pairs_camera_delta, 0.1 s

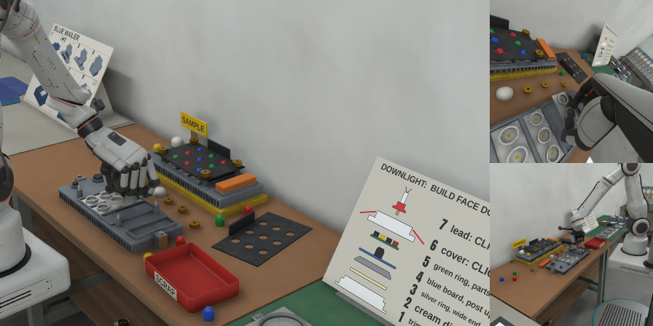R -279 87 1820, 3 91 41, 94 11 -31, 12, tips 25 42 155, 25 88 156, 9 64 89, -14 60 79, -31 59 72. Base. Camera 909, 1 -91 -41

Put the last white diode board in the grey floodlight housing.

position x=-11 y=+16 z=+10 rotation rx=-0.1 ry=-0.8 rz=+0.7 grip=-12 thumb thumb_x=+1 thumb_y=+16 thumb_z=-6 index index_x=+2 index_y=-15 index_z=-7 middle middle_x=+0 middle_y=-1 middle_z=+0 ring ring_x=+0 ring_y=+0 ring_z=+0 little little_x=+1 little_y=+0 little_z=+0 | base forward=+0 left=+0 turn_left=+0.0
